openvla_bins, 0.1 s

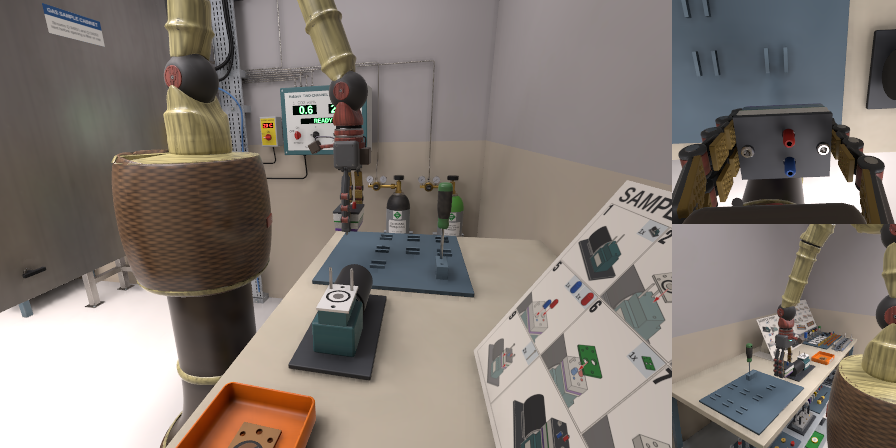R 33 -13 782, 2 96 29, -24 28 -93, 77. Camera 336, -3 -96 -28

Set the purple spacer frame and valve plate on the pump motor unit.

126 129 108 128 128 128 138
